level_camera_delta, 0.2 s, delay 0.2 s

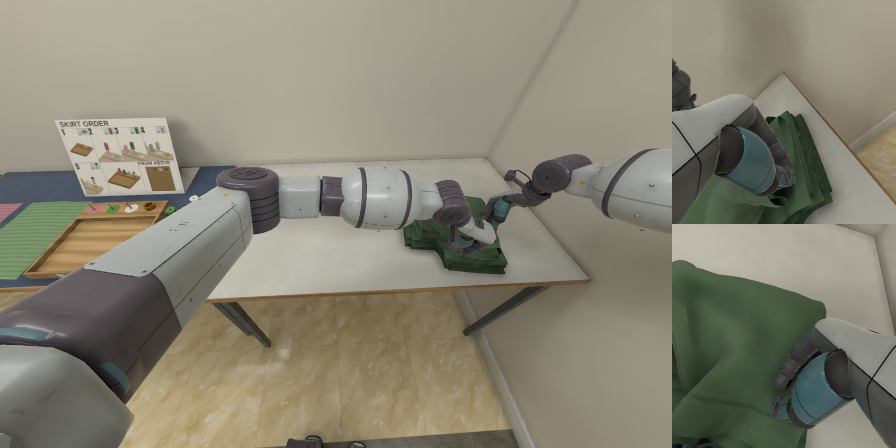R 499 577 473, -26 89 -37, 26 43 86, 14, tips 22 40 154, 30 74 154, 5 76 155. L 396 584 394, 8 99 14, -100 8 1, 0, tips 21 -48 154, 25 -67 156, 9 -56 79. Base. Camera 661, 0 76 65, 100 0 0

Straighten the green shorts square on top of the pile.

R503501500500500500501t500500500i500501500m500501500 L497495501500500491500t503470488i506529487m500500500 B500500500
